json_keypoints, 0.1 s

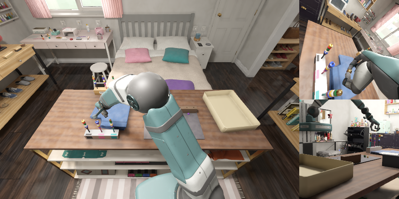R 529 372 1034, 0 0 -100, 81 58 0, 2, tips 18 35 105, 19 57 108, 6 45 63. Base. Head -8 47. Camera -7 162 1680, 69 -10 -72, -14 -99 0
{"arm": {"points": [528.9, 372.8, 1153.7, 519.9, 366.2, 1033.7, 537.5, 378.7, 1033.7], "thumb": [17.9, 34.5, 105.5], "index": [19.1, 57.4, 107.7], "middle": [6.4, 45.0, 62.7]}, "base": [0.0, 0.0, 0.000], "head": [-0.140, 0.812]}

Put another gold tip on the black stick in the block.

{"arm": {"points": [524.2, 428.5, 1149.0, 517.1, 422.1, 1029.0, 532.5, 434.8, 1029.0], "thumb": [18.2, 38.7, 102.9], "index": [20.0, 50.7, 104.4], "middle": [6.4, 45.0, 62.6]}}
